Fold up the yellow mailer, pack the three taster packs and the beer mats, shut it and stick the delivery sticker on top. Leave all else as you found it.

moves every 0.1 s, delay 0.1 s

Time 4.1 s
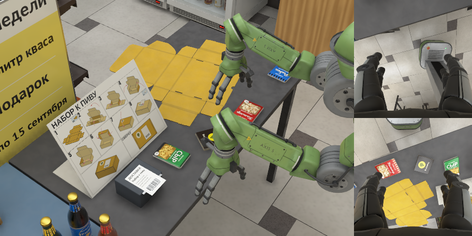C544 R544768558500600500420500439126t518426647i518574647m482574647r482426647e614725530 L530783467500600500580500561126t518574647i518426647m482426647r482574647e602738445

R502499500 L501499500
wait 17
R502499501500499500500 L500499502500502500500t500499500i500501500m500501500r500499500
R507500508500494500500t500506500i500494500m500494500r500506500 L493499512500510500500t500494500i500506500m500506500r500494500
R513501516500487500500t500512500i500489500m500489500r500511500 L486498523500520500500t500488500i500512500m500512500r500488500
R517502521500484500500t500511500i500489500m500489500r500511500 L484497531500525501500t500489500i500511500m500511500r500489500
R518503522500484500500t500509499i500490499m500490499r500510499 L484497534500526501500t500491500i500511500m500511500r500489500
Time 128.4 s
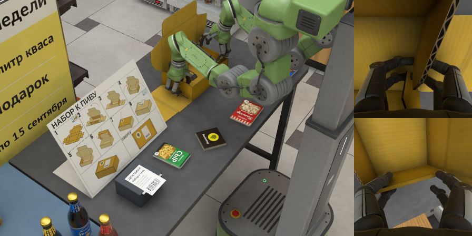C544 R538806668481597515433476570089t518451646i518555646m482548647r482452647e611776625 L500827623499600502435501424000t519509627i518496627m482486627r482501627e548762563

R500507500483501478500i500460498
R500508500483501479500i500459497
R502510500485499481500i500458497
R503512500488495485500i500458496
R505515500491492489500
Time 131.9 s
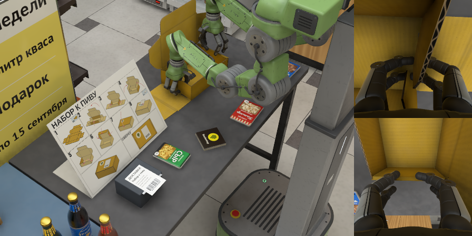C544 R537804671501600495423504564033t520466648i518515641m482548647r482452647e598764634 L498826624500600503435502424000t519510629i518496629m482485629r482500628e547762562

Rt499491499i500532505 L502504497
Rt499491499i500520501
Rt499492500i500513500 L502504498
R501499500t499494500i500509500
R501497500t499495500
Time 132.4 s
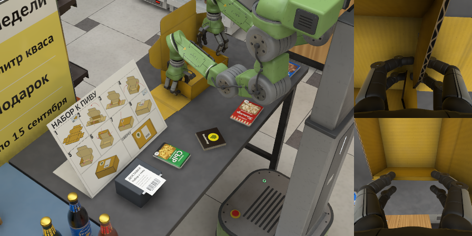C544 R537804670501600496423503564079t519454647i518549647m482548647r482452647e599764634 L498826624500600502435502424000t519510629i518496629m482485629r482500628e547762563

R501495499t499496500i500502500
R500493499i500498500e499491500 Le500503500
R499492498t500499500i500497500
R499491497t501501500
R499492497
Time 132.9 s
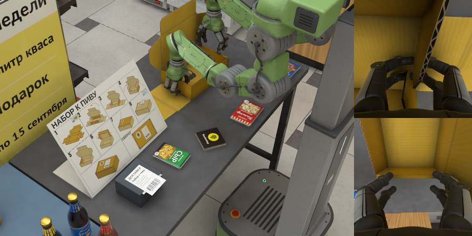C544 R537800670501600496423503564082t518451647i518549647m482548647r482452647e599761634 L498826624500600502435502424000t519510629i518496629m482485629r482500628e547762563

R499491498
R500493498t500501500
R500496499
hold
hold
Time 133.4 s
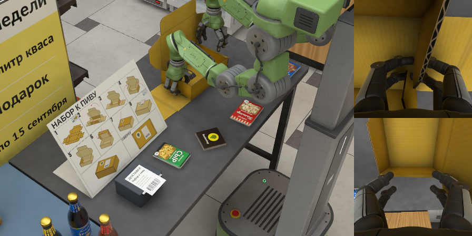C544 R536797670501600496423503564081t519452647i518548647m482548647r482452647e598759634 L498826624500600502435502424000t519510629i518496629m482485629r482500628e547762563

hold
hold
R501499499
hold
R502499498
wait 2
R500500500 Lr500495498
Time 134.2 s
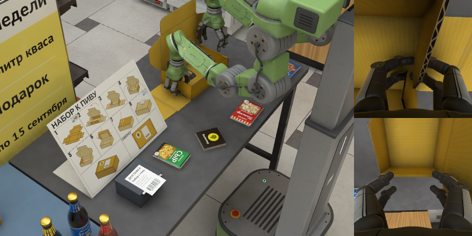C544 R537797669501600496423503564081t519452647i518548647m482548647r482452647e598759633 L498826624500600502435502424000t519510629i518496629m482485629r482500628e547762563

R500500499 Le500508499
R495503483501501500500
R489509463503502500500
R492524466503501501500
R500540482
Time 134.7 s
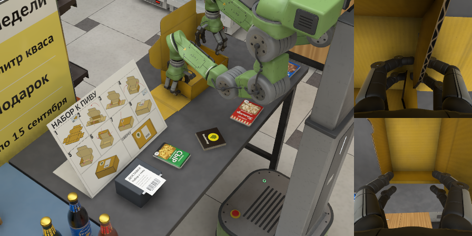C544 R533800660501600499424501565081t519452647i518548647m482548647r482452647e599765628 L498826624500600502435502424000t519510629i518496629m482485629r482500628e547764562

R506535494 L502503498
R509518499
R511507500 L504503498
R511502500 L508503497
R515500500r500498500 L515503495499499500500
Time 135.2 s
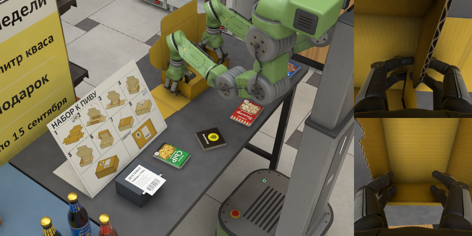C544 R537812657500600499424501565081t519452647i518548647m482548647r482453647e604772626 L499826624500600502435502424000t519510629i518496629m482485629r482500628e548764562

R521500500501499500500 L521503495
R528500500 L529503495
R533500501500498500500r500497499 L535503495500498500500
R536500501 L538503495499498499500t500494497i500510494
R538500500500498500500 L540503495499498499500
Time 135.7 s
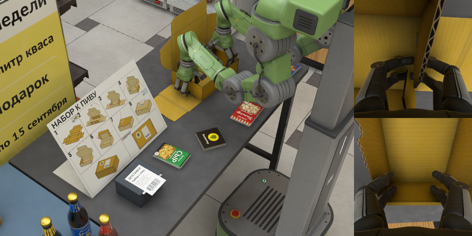C544 R550812658500600500423500564081t519452647i518548647m482548647r482453647e616774622 L513826622499600502437501423000t519510629i518496629m482485629r482500628e556765556

R537500500500497499500 L539503495499498499500
R535500500r500498500 L538503495499498499500
R530500501500498499500 L533503495
R526500500 L528503495500499500500
R519500500 L521503496
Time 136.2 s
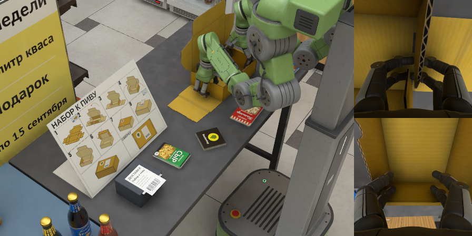C544 R568812658500600500421500561081t519452647i518548647m482548647r482452646e629774615 L531826620500600501439500421000t519510629i518496629m482486629r482500628e563765548

R512500500500499500500 L514503496499499499500
R506500500 L507503497
hold
hold
R497498499r500499500 L500501496i500508496m500505498e501506497
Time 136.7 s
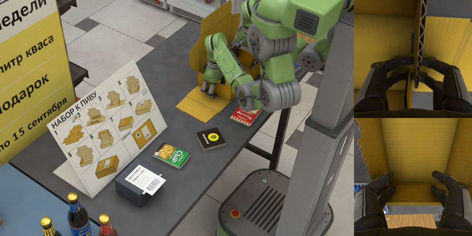C544 R573812658500600500420500560081t519452647i518548647m482548647r482451646e631774614 L536826619500600500439500420000t519510629i518496629m482486629r482500628e564765547

R493496498 L498499493t500498499i500504498m500502499r500498499
R494490498r500501500 L496497492t500501500i500501500m500499500r500501500
R497484498 L496495493i500499500
R499482498 L497493494t500501500i500498500m500499500r500502500
R499481498 L498490495t500502499i500498499m500498499r500502499
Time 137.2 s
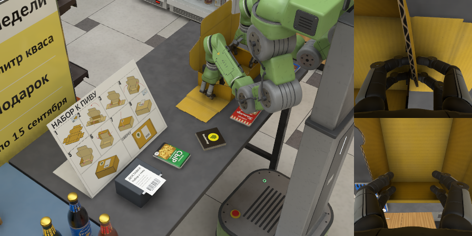C544 R570807657500600500420500560080t519452647i518548647m482548647r482451646e629770615 L534825616500600500440500420001t519512630i518495630m482484629r482502629e564766545

R499481498 L498486497t500504499i500495499m500496500r500505500
R499482498 L500482499t500510502i500485500m500490501r500517501
R499482499 L501475501t500514502i500481501m500485504r500523502
R499483498 L502468501t500514500i500481501m500484508r500522501
R500489498 L499460496t500509500m500490505r500514501
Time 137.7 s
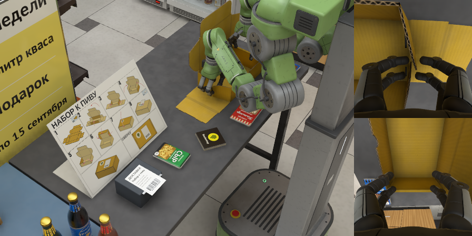C544 R569797657500600500420500560080t519452647i518548647m482548647r482452646e628762616 L534815616500600500440500420030t519525631i518479630m482472632r482520630e564762546

L495457489t500504500m500497500
L487469476500501500500m500502496e502491492
Re501491499 L481485467m500503495e504500487
Re501491499 L485494474499501500500m500503497r500501500
Re501490499 L493497488i500499501
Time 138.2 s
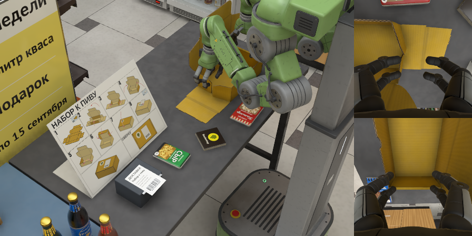C544 R569796657500600500420500560080t519452647i518548647m482548647r482452646e628761616 L528799606500600501439501421045t519531630i518470630m482468631r482530631e565757541

Re501491499
Re501491499
Re501491499
Re501491499
Re501491499
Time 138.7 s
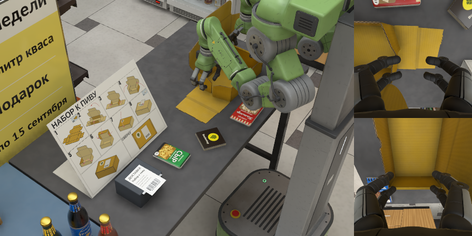C544 R569796657500600500420500560080t519452647i518548647m482548647r482452646e628761616 L527799604500600500438500421046t519531630i518469631m482469631r482531631e565757541

Re501491499
Re501491499 L501500498
Re501490499 L501499497
Re501490499 L501499497
Re501490499
Re501490499
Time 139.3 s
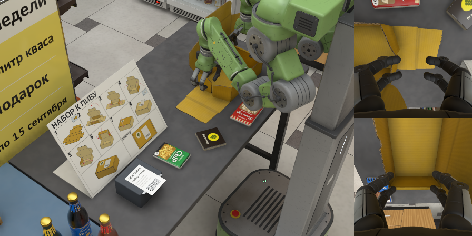C544 R569796657500600500420500560080t519452647i518548647m482548647r482452646e628761616 L527799603500600500438500421046t519531630i518469631m482469631r482531631e566757541

Re501490499
Re501490499
Re501490499
B498500500
B489500501
B475500502
B461501503
B450501503
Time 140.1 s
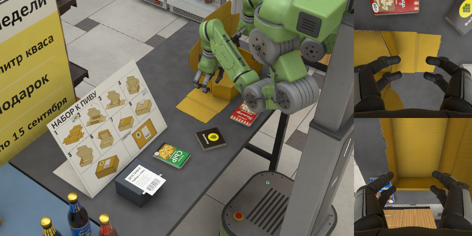C544 R575796651500600499420501560080t519452647i518548647m482548647r482452646e636761609 L533799598500600499439500421046t519531630i518469631m482469631r482531631e573757533

B443501504
B442501504
B447501504
B455500503
B468500503
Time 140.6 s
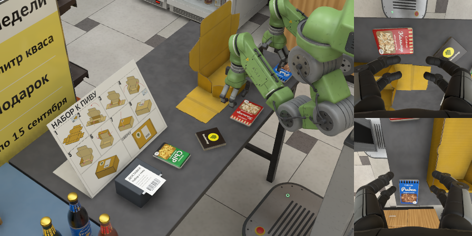C544 R598795630500600500419500559080t519452647i518548647m482548647r482452646e656761591 L556798576500600500440500420046t519531630i518469631m482469631r482531631e595757515

B484500501
B496496501
B500484501
B500469503
B500457504
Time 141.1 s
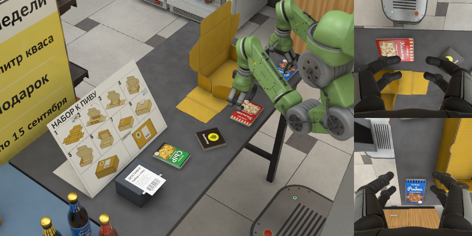C544 R602796632501600500419500558080t519452647i518548647m482548647r482452646e663761593 L560799578501600500440501420046t519531630i518469631m482469631r482531631e603757517

B499450505
B498448504
B499453504
B500464503
B500479502
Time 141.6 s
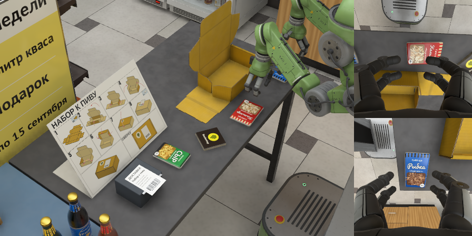C544 R619796653499600499418500557080t519452647i518548647m482548647r482452646e678761613 L579799598499600499442499419046t519531630i518469631m482469631r482531631e619757535

hold
hold
hold
hold
hold
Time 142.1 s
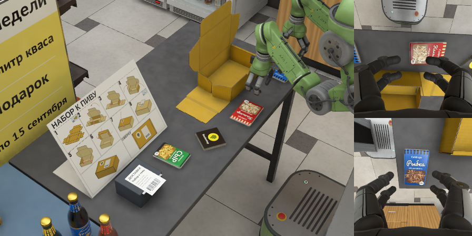C544 R618795652500600500418500557080t519452647i518548647m482548647r482452646e679761614 L578799597500600500442500419046t519531630i518469631m482469631r482531631e620757536

hold
hold
hold
hold
hold
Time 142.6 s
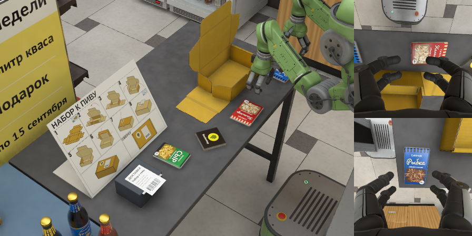C544 R619796653500600500418500557080t519452647i518548647m482548647r482452646e679761614 L579799598500600500442500419046t519531630i518469631m482469631r482531631e620757537

R494500500500488500500e497496502 L492499497501500500500
R488500501500476500500 L483499496501500499500
R484500501500471500500 L479500496502500499500
R484501500500470500500 L478500496502501499500
R484500500500470501500 L478500495502501499500
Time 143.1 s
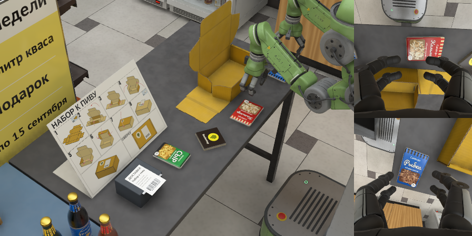C544 R612796653501600500402501520080t519452647i518548647m482548647r482452646e675758617 L570799596502600502441503419046t519531630i518469631m482469631r482531631e617757539

R485500500500471501500 L479500495502500499500
R485499500500471501500 L480499495502500499500
R485499500500471501500 L480498495
R485500500500471501500 L479499495501500500500
R485500500500472500500 L479500496502500499500
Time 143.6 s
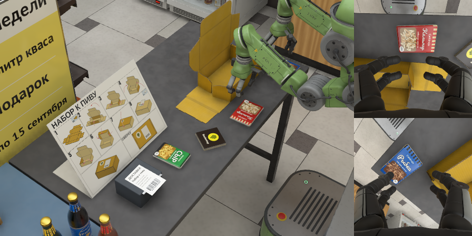C544 R604796653500600499406500466080t519452647i518548647m482548647r482452646e669756619 L558799594504600505441507419046t519531630i518469631m482469631r482531631e612757543

R485500500500471500500 L480500496502501499500
R485500500501471501500 L480499495502501499500
R485500500500471501500 L479499495
R486500500500471501500 L479499495502500500500
R485500500500471501500 L480500495502500500500
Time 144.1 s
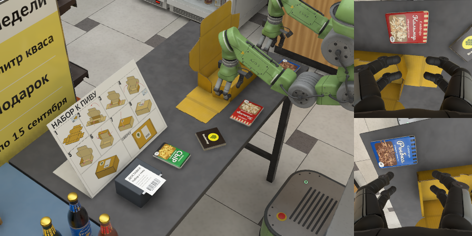C544 R595797654500600499438500422080t519452647i518548647m482548647r482452646e662753622 L546799592507599509441511420046t519531630i518469631m482469631r482531631e604757546

R485500500500472501500 L480501495502500499500
R485500501500472500500 L479502496502500499500
R485500501500471500500 L480503495502500499500
R485500500500471501500 L480504495
R486500500501471501500 L481506495502500500500e485505503
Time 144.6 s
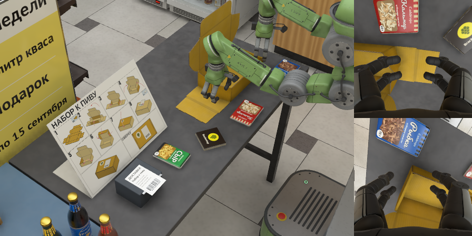C544 R586797654501600499488499401080t519452647i518548647m482548647r482452646e655750624 L535801590510599512441515421046t519531630i518469631m482469631r482531631e596757548

R486499500500471501500e488491503 L481507496502500500500e484506503
R485499500500471501500e487489504 L482508496502501499500e484504502
R485499500500471501500 L482509496502501499500e485502502
R485500501500471501500 L483511496502500499500
R485500501500471501500 L483511496
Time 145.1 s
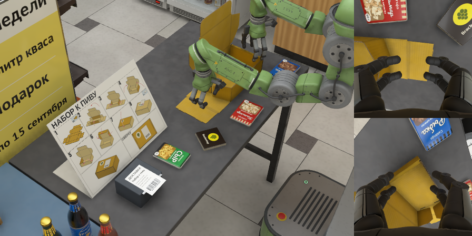C544 R578797655500600499541499409080t519452647i518548647m482548647r482452646e648745626 L525806588513598515441520422046t519531630i518469631m482469631r482531631e587758549

R485500501500471501500 L484512496502500500500
R486500500501471501500 L485512496
R486503501501473500500 L485512496502500500500
R488518504500483500500 L487514498502500499500
R491534507 L490517500502500499500
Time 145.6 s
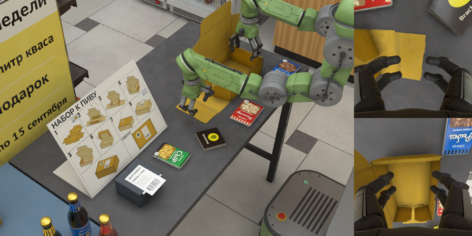C544 R569801656501600500579499438080t519452647i518548647m482548647r482452646e641743628 L516814586515597518441524423046t519531630i518469631m482469631r482531631e579759549

R497543507 L494518503
R501542504 L497517504501500500500
R503529502 L500510503
R503512501 L501503501501500501500
R503503500
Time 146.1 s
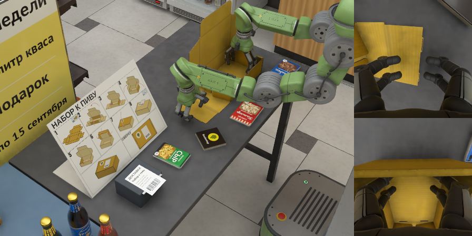C544 R568818658501600499579499439080t519452647i518548647m482548647r482452646e640751629 L513821588516597520441526424046t519531630i518469631m482469631r482531631e577761550

hold
L501499500500500500500
hold
hold
R501499500
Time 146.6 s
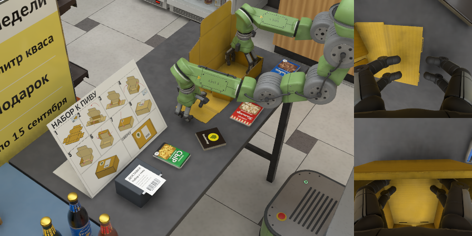C544 R568818658500600500579499438080t519452647i518548647m482548647r482452646e640751629 L513821588516597520441526424046t519531630i518469631m482469631r482531631e577761550

L502498501
R502498500 L503498501
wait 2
L501499500
hold
R503503501 L501501500
R505508503 L501505500500501500500
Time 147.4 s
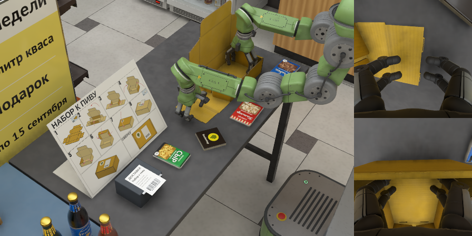C544 R568818658500600500579500438080t519452647i518548647m482548647r482452646e640751629 L514821588516597520441526424046t519531630i518469631m482469631r482531631e577761550

R506511503500501501500e502502501 L502506500
R504511501
R502510500 L501499500
R502513500
R503514499
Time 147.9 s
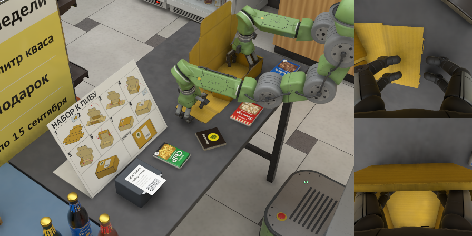C544 R569821659500600500578500438082t519452647i518550646m482549646r482452646e640752630 L514823588516597520440526424046t519531630i518469631m482469631r482531631e577761550

R503515499i500497501m500498501
hold
Ri500496501m500497501r500499501
Ri500495501m500496501
hold
Rt500499500i500494502m500495501r500498502
L499501501
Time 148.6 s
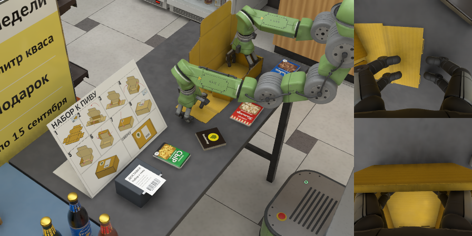C544 R569822659500600499578500438082t519452647i518551646m482550646r482453646e640752630 L514823588516597520440526424046t519531630i518469631m482469631r482531631e577761550

Ri500493502 L498501501
Rm500494501
Ri500492501
Ri500492502m500494501
Ri500491502m500493501r500497501 L500501501
L501504503
R503515499m500493501 L502507505
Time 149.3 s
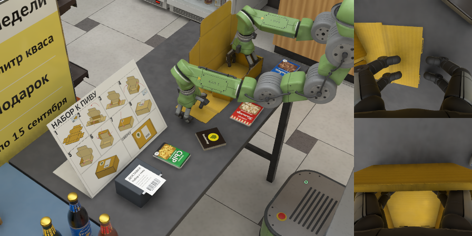C544 R569821659499600500578500438082t519452647i518550646m482549647r482452647e640752630 L514823588516597520440526424046t519531630i518469631m482469631r482531631e576761550

Ri500491501 L504506508
Ri500491501m500493501 L505503509
Ri500490501 L505502507
hold
L501501502502500498500
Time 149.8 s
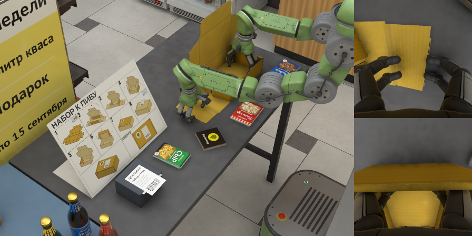C544 R570821659500600499578500438082t519452647i518549647m482549647r482452647e640752630 L516824591515597520440525424048t519532630i518469631m482469631r482532631e578762551

Ri500490501m500493500 L501499502505500496500
L500496501507500494500t500498500
Ri500489501m500492500 L499494500509500492500t500497500r500498500
L499494500509500492500t499496500
L500494501509500493500r500497500
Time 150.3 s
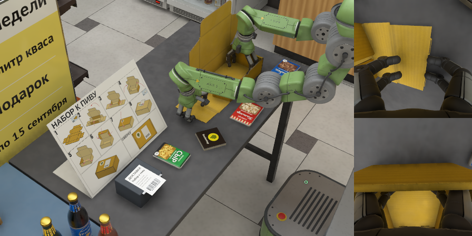C544 R570821659500600500578500438082t519452647i518549646m482546646r482452647e640752630 L516822591524592531443539428048t519533631i518469631m482469631r482532631e573759549

Rm500495501 L500494502508500494500t500496499
L500493502507500495500t500497500i500503499m500503499r500497499
Ri500488501m500496501 L501493503t501495499i500507498m500506498r500493498
L502493504501500498500i500506498
L503492505t500496499r500495499
